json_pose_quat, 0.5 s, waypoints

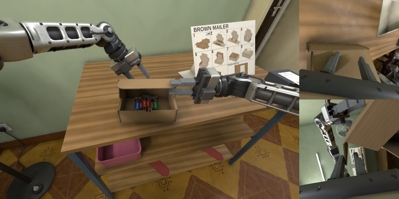R 448 -75 172, -3 100 0, 4 0 -100, 24. L 583 35 117, 7 -54 -84, -2 -84 54, 51. Base. Head 0 42. Camera 123 0 413, 74 0 -67, 0 -100 0
{"right": {"position": [0.448, -0.075, 0.172], "rotation": [0.708, -0.706, -0.026, -0.006], "gripper": 0.024}, "left": {"position": [0.583, 0.035, 0.117], "rotation": [0.284, 0.958, 0.003, 0.036], "gripper": 0.051}, "base": [0.000, 0.000, 0.000], "head": [-0.002, 0.734]}

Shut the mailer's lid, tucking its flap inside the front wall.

{"right": {"position": [0.410, -0.076, 0.177], "rotation": [0.705, -0.709, -0.018, 0.007]}, "left": {"position": [0.617, 0.026, 0.101]}}
